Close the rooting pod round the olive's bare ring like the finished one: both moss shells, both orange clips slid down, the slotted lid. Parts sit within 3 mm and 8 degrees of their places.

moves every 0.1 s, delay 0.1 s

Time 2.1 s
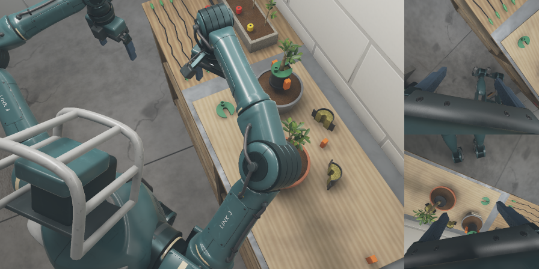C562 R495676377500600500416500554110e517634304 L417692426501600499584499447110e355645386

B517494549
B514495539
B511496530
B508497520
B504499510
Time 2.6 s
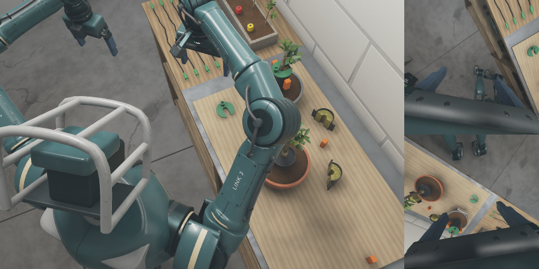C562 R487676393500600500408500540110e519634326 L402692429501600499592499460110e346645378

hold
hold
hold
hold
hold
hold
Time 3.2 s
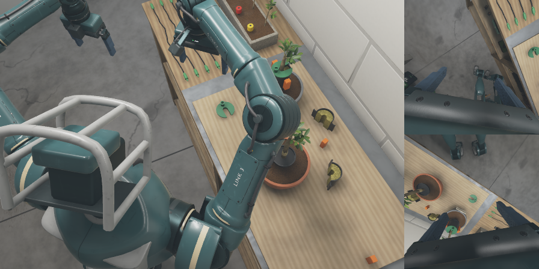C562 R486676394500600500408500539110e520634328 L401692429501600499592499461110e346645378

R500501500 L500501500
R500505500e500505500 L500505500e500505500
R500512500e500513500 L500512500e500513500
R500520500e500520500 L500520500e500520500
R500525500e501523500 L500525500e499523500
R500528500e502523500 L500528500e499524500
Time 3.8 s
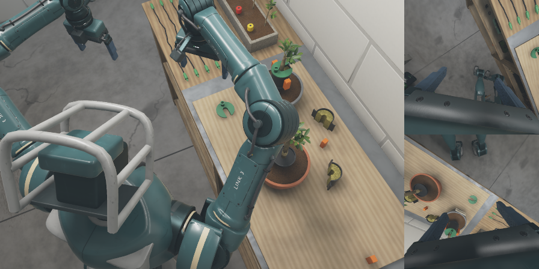C562 R486682393500600500408500539110e520639328 L401698429500600499592499461110e346649378

R500525500e501523500 L500525500e499523500
R500522500e500522500 L500522500e500522500
R500520500e500521500 L500520500e500521500
R500520500e500521500 L500520500e500521500
R500517500e499520500 L500517500e501520500
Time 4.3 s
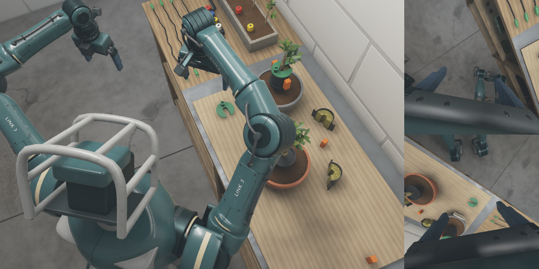C562 R486695393500600500408500539110e520651328 L401711429501600500592499461110e345662378

R500511500e497516500 L500512500e501516499
R500504500
hold
hold
hold
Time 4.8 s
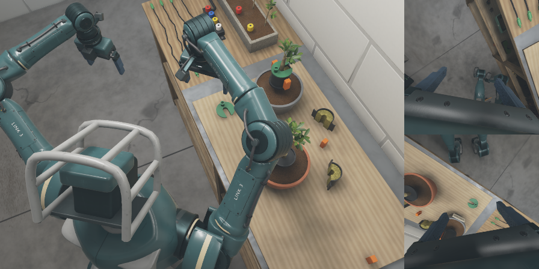C562 R486699394500600500408500539110e519657328 L401715429501600500592499461110e346668378

hold
hold
Le505490494
Le509483490
Le511481489
L501500499e512482489
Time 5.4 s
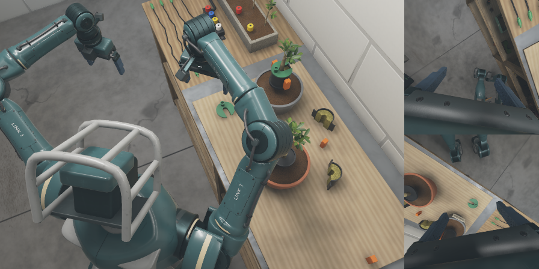C562 R486699394500600500408500539110e520658328 L401715429500600500592499461110e347664375

Le513482489
R501500500500500500460 L500501499e512484490
R504501499500502501460 L496502496
R510502499500505501460 L491505491e487504495
R518503498500510502460 L482509483e470515493
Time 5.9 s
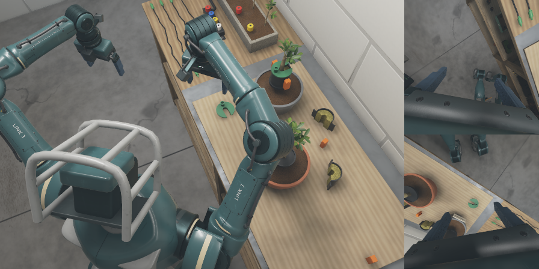C562 R488699393499600500409499542090e521658327 L399716427500600500592500461110e350657369

R527503497500514503460 L475513475e462519487
R537505496499519505460 L467517466
R543506496499522506460 L462520461
R546508497499523506460 L462521460e455532468
R547508498499523505466 L465519463e462532468
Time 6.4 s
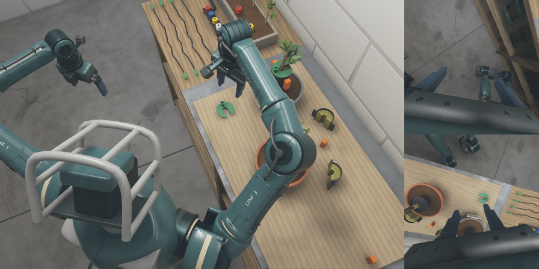C562 R505702391491600501427493568049e531660321 L383724412501600500592499461110e331667361

R548509498499523506500 L471516469e470532473
R549511499499524506500 L475514475e477529478
R548512501499524506500 L481511481
R547512502499523505500e515510491 L483509483
R548513503498523505500e512511494 L480511479
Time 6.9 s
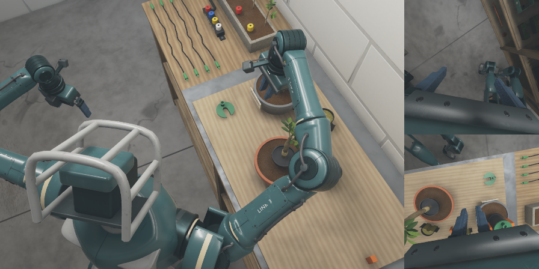C562 R533708390480598506468488594020e544667313 L369732397501600499592499461110e314684346

R546514503498524506500e514517498 L475513475500500501500
R545517502498524506500e516522499 L473515472
R544520501498524506500e514520499 L474515473
R544524500498524506500e513519497 L478514477
R542526499499523507500e516524495 L483511484
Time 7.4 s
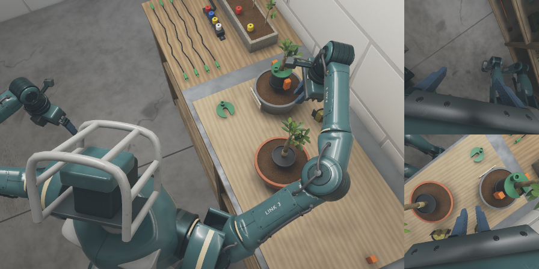C562 R555717390474596512509490599020e550675312 L356739385501600500592499461110e312683326

R540529497501522508500 L491508492
R539531496502522508500 L499505500
R538532495503521509500 L508502510
R536533494503520509500 L516498520
R536534492503519510500 L526494531
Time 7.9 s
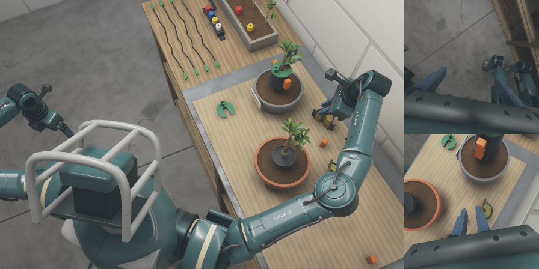C562 R576733387467590527548492587020e559687307 L355742385501600500592499461110e312683321

R532532492504517510500 L531492535
R526526494504514509500 L528493531
R518518495503510506500 L521494525
R514514496502507505500 L517494521e504524539
R512512497502506504500 L516495519e508506529
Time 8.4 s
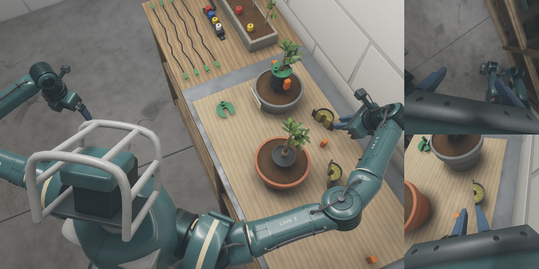C562 R590746382462583541570496571020e563698302 L369738400500600499592499461110e312692350

R510510498501505504500 L515495517e512480516
R508508497501504503500 L516495516
R506508498501503503500 L521493523
R506507498501503502500 L528491532e531461524
R505505499501502502500 L532490535
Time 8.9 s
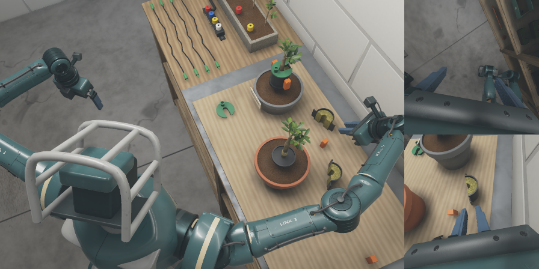C562 R594752381461579546576499565020e564703302 L379735411500600499592500461110e320683360

R503503499 L532491534500500499500
L527492529
L520494522
L513495515
L509497510
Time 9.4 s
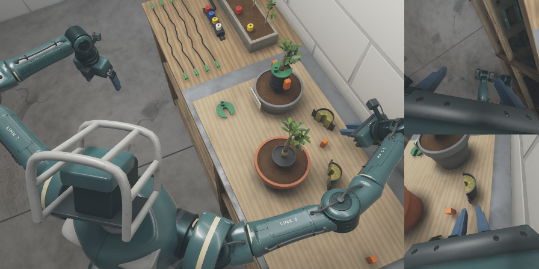C562 R595753380460579548577500564020e564704302 L394731425500600499592500461110e339669373

L506498507
L503499504
hold
hold
R498503502
R495506504
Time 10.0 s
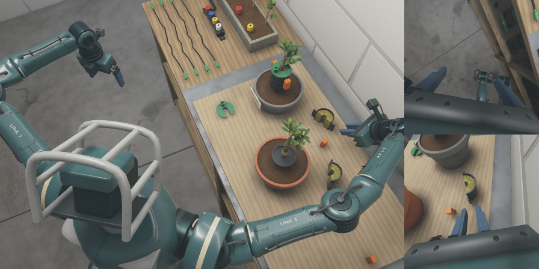C562 R595753380460579547577500564020e564704302 L396731428501600500592499461110e343668375

R492510506500499500500
R490512508
R490512509e499500504
R492511508
R494508506
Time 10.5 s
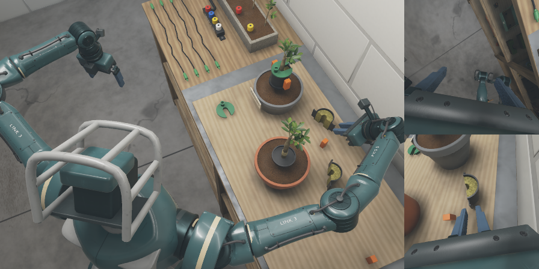C562 R591758384460579547576500565020e564705303 L396731428500600500592499461110e342668375

R496507504
R498504503
R499502501
hold
hold
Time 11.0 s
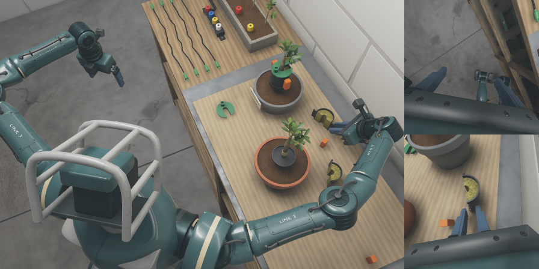C562 R589761386460579547576500565020e564706304 L396731428501600500592499461110e342668375

R500500500
R500500500499500500480
hold
hold
hold
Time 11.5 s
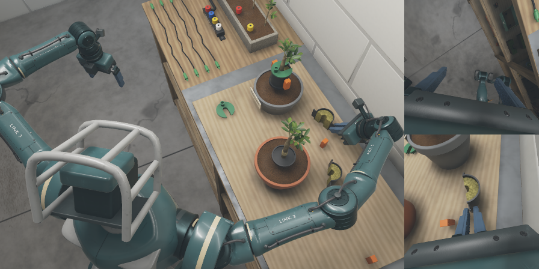C562 R589761386460579546576500565005e563706304 L396731428501600500592499461110e342668375

hold
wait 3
R500496500
R500490499
R499480497
R496472493
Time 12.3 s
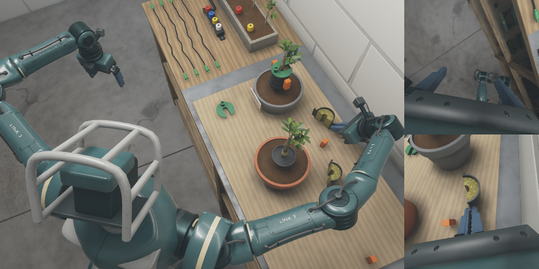C562 R589758386460579546576500565004e563705304 L396731428500600500592499461110e342668375

R488466491
R480463489500500499500
R475458489
R475455490
R479457492e498483484
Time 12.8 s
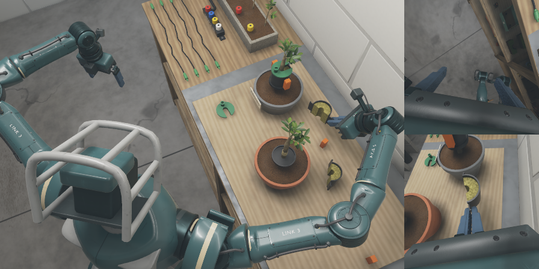C562 R580738381461579547576499565004e565697292 L396731428500600500592499461110e342668375

R483464494
R486473496
R489481497 L500500500
R492487497500499501500
R493491498
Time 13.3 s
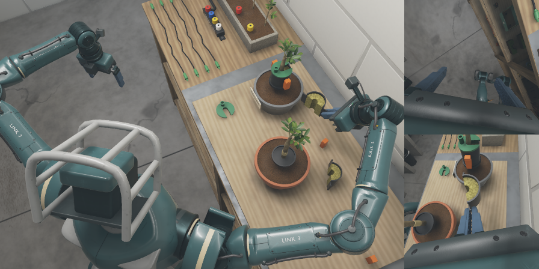C562 R572723379461579547576500565004e564691286 L396731428500600500592499461110e342668375

R496494500
R498497500
hold
hold
R500499500
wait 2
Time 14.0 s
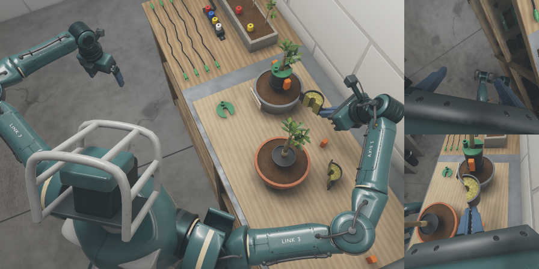C562 R571721379460579546576500566004e563690286 L396731428501600500592499461110e342667375

hold
B500501496
B501502484
B502503468
B504505453
B505507441
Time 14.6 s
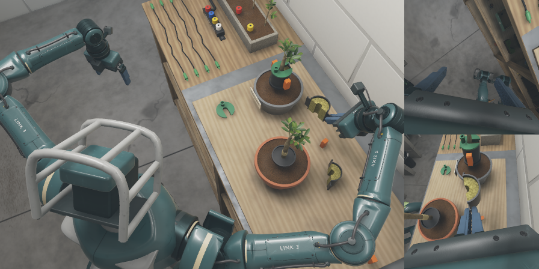C562 R575721371463579549580500561004e562690280 L404731431501600500590499455110e346668379

B505508433
B505508430
B505507432
B505507437
B504506448
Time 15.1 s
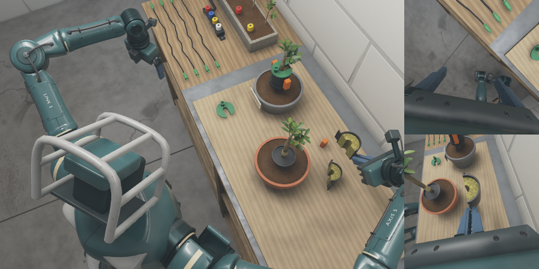C562 R588721338476579557592500539004e553690254 L436731438500600499576499435110e367667402

B503505462
B502502479
hold
hold
hold
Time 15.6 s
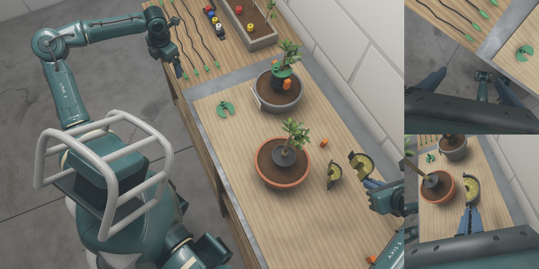C562 R590721324481579559595500530004e546690241 L449731438500600499569500428110e379667411

hold
hold
R495502502
R489504505
R479506510
R470509515499500500500
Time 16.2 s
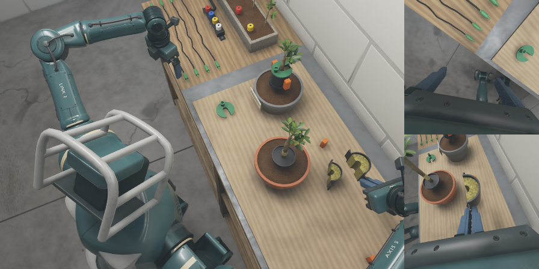C562 R588722325482579558595500530004e546690240 L449731438500600499569499428110e379667411

R459511520
R452510523500499500500
R451507521501497500500e497497495
R455504517501497500500
R464502511501497501500
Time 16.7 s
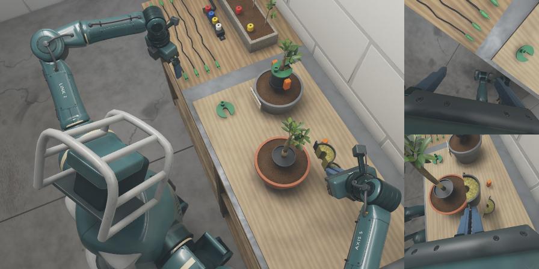C562 R564727337481579558595499533004e545690237 L449730438500600499569499428110e379667411

R474502505501497501500
R482502502500497501500
R488501501
R492501501500499501500
R496500500
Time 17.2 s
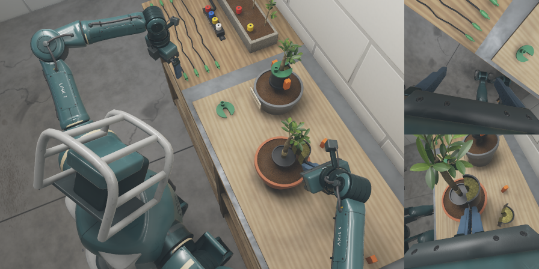C562 R553727340478579557593500536004e545690237 L449731438500600499569499428110e379667411

hold
R500500500
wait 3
R499500501
R497500502
R496501503
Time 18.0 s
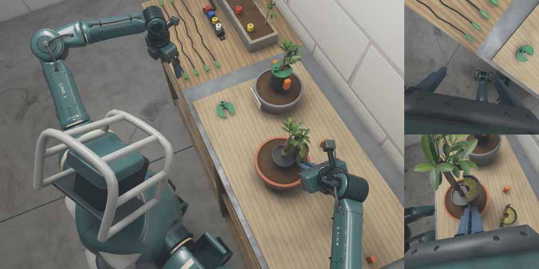C562 R552728340477579557593501537004e545690237 L449731438500600499569499428110e379667411

R496501503
R496500503
R496500503500499499500
R496500503
R496501504
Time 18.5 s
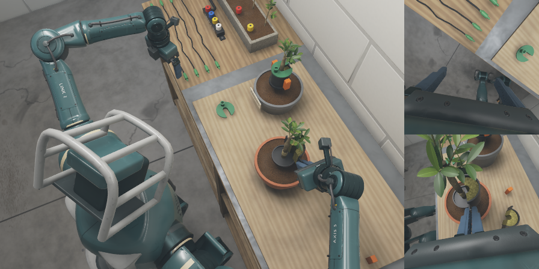C562 R550728342477579557593500537004e545690238 L449730438500600499569499428110e379667411

R496501504
R496501503
R496500502
R495500501
R495500499
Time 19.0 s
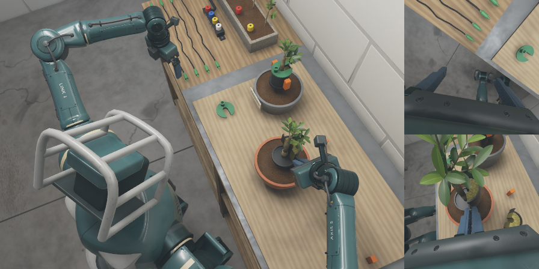C562 R548728344477579557593500537004e545689239 L449731438500600499569499428110e379667411

R496500498
R496500498
R495500498
R496501498
R498503499
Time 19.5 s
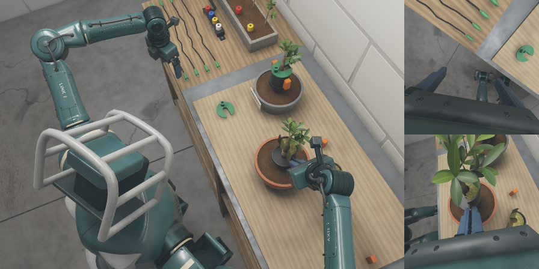C562 R546728343477579557593500537004e545689238 L449731438500600499569499428110e379667411

R500505500e499498499
R500505500
R500504500
R500505500
R501504500
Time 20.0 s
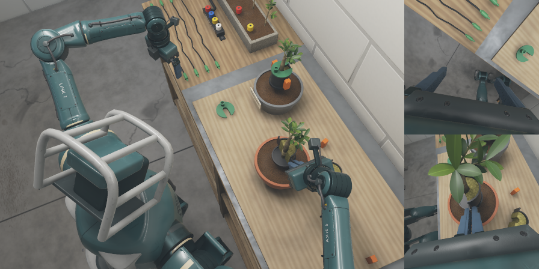C562 R545730343477579557593500537004e545689238 L449731438500600499569499428110e379668411

hold
hold
R500502500
R500501500499500500513
hold
hold
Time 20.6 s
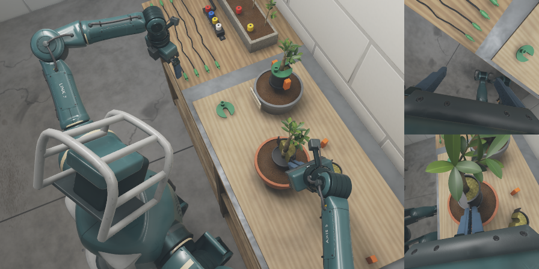C562 R545731343477578557593500538006e545690238 L449731438500600499569499428110e379668411

hold
R500499499
R501495497
R503491493
R509487487501499500500
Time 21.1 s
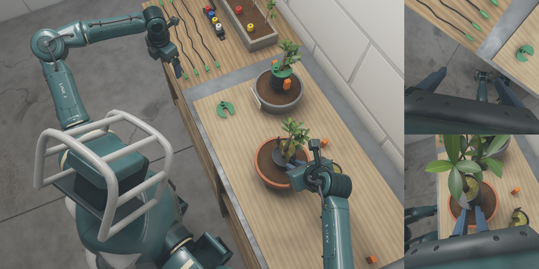C562 R545730342477579557593500538017e544690237 L449731438500600499569499428110e379667411

R515487482501498501497
R521493485501495503500
R527502491502493504500
R536512499504491506500
R543518505506490507500
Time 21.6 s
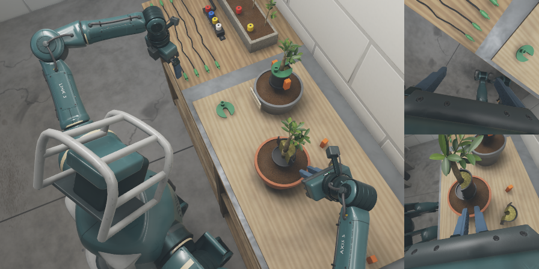C562 R554726335470576557590502544014e544693234 L449730438500600499569499428110e379667411

R547522512509490507500e514507534
R547523516511491507500e515509543
R543522517511494505500
R537521515510495504500
R528518512508497503500
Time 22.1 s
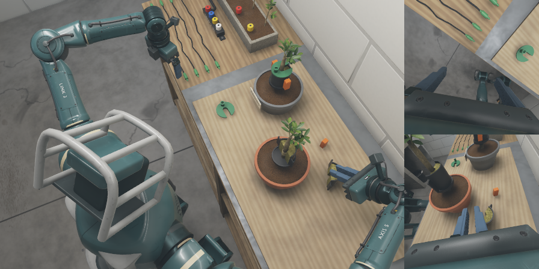C562 R580739341451561563581504559014e553701257 L449731438500600500569499428110e379667411

R520513509506499501500
R514509506504500500500
R510507504503500500500
R506505503502500500500
R503502502
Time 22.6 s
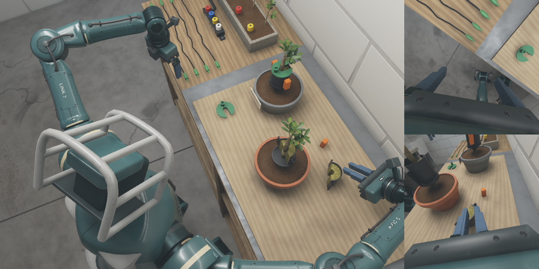C562 R588744344448554566579500561014e554706266 L449730438500600500569499428110e379667411

hold
R501500500
hold
R500500500
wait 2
R498502502
